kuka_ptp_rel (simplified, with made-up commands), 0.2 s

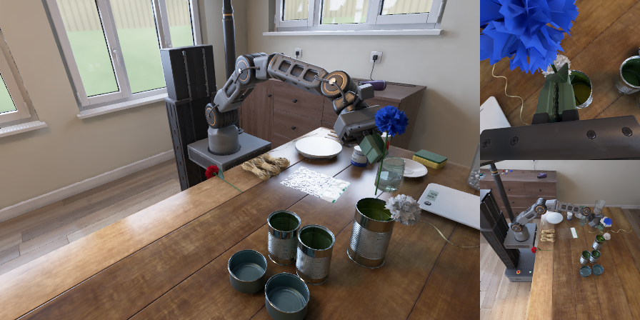R joints 5 41 57 -34 31 -129, 770 -123 1025, 75 -36 -55, -51 -85 -14, 3. Torso joints 368. Camera 958 -654 1284, -68 57 -47, 66 75 -5

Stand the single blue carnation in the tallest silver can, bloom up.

PTP_REL {A1 0.11, A2 0.77, A3 1.67, A4 -1.27, A5 -2.03, A6 2.20}
GRIP(6.3)
